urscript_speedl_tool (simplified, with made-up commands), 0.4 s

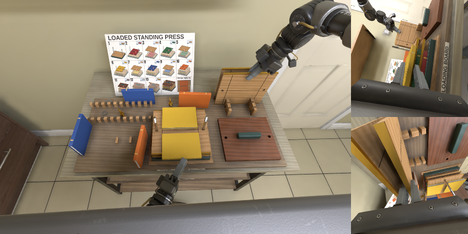R 311 515 544, -47 88 -1, 3 0 -100, 8. L 28 619 203, 49 1 87, 0 100 -1, 24. Base. Camera 722, 0 84 55, 100 0 0

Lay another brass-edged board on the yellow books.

right: speedl(in_tool([-0.030, 0.002, -0.058, 0.00, 0.00, 0.00]), a=5)
right: rq_move(255)
left: speedl(in_tool([-0.005, -0.036, 0.005, 0.01, 0.00, 0.01]), a=5)
left: rq_move(200)
set_base([0.000, 0.000, 0.000])
